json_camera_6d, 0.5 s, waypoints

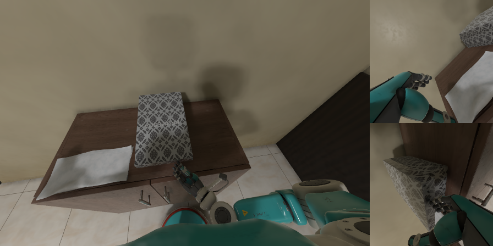R -16 131 375, -70 -71 -1, -20 18 96, 56, tips 10 -2 82, 14 63 83, 2 64 83, -9 64 80, -18 64 70. L -455 185 290, 14 19 97, 13 97 -21, 63, tips 10 7 81, 14 -69 82, 2 -70 83, -8 -70 80, -18 -68 68. Head -9 52. Camera 495, 0 -62 -78
{"right": {"position": [-0.016, 0.131, 0.375], "rotation": [0.684, -0.680, 0.263, -0.195, 0.177, 0.965], "gripper": 0.056, "thumb": [0.010, -0.002, 0.082], "index": [0.014, 0.063, 0.083], "middle": [0.002, 0.064, 0.083], "ring": [-0.009, 0.064, 0.080], "little": [-0.018, 0.064, 0.070]}, "left": {"position": [-0.455, 0.185, 0.290], "rotation": [0.981, -0.157, -0.110, 0.131, 0.969, -0.209], "gripper": 0.063, "thumb": [0.010, 0.007, 0.081], "index": [0.014, -0.069, 0.082], "middle": [0.002, -0.070, 0.083], "ring": [-0.008, -0.070, 0.080], "little": [-0.018, -0.068, 0.068]}, "head": [-0.151, 0.899]}

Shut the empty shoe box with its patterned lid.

{"right": {"position": [-0.020, 0.103, 0.393], "rotation": [0.685, -0.679, 0.263, -0.195, 0.177, 0.965], "gripper": 0.056, "thumb": [0.010, -0.002, 0.082], "index": [0.014, 0.064, 0.083], "middle": [0.002, 0.064, 0.083], "ring": [-0.009, 0.064, 0.080], "little": [-0.019, 0.064, 0.070]}, "left": {"position": [-0.455, 0.185, 0.289], "rotation": [0.981, -0.157, -0.110, 0.131, 0.969, -0.209], "gripper": 0.063, "thumb": [0.010, 0.008, 0.082], "index": [0.014, -0.070, 0.082], "middle": [0.002, -0.070, 0.083], "ring": [-0.008, -0.070, 0.080], "little": [-0.019, -0.069, 0.067]}, "head": [-0.149, 0.899]}
